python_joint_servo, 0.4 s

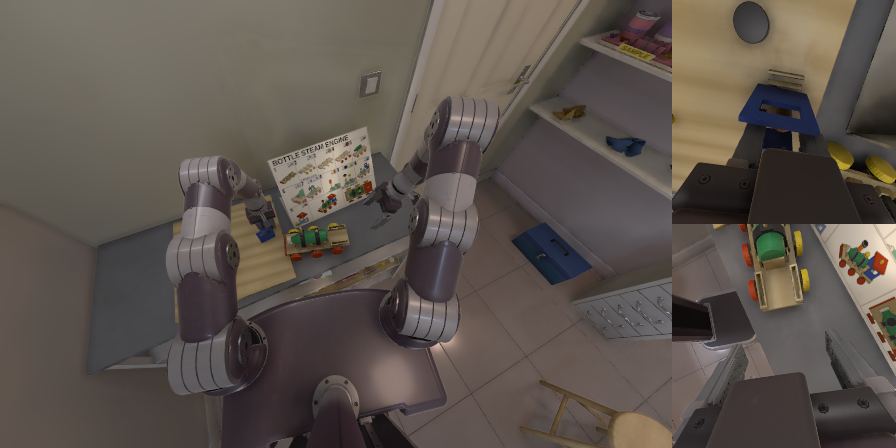R joints 22 49 -9 117 -137 -42 32, 426 -223 169, 2 49 -87, 100 -3 1, 94. L joints -2 65 4 83 0 30 12, 524 171 50, -1 0 -100, 18 -98 0, 41. Torso joints 796. Base. Camera 11 -14 837, 51 -10 -85, -19 -98 0
right.servo_j([0.378, 0.863, -0.156, 2.036, -2.384, -0.735, 0.562])
right.gripper.move(0.094)
left.servo_j([-0.037, 1.126, 0.064, 1.447, 0.003, 0.517, 0.211])
left.gripper.move(0.041)
torso.move(0.796)
base.move(0.000, 0.000, 0.000)

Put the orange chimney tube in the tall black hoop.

right.servo_j([0.378, 0.863, -0.156, 2.037, -2.384, -0.734, 0.561])
left.servo_j([-0.036, 1.165, 0.073, 1.421, 0.003, 0.492, 0.209])
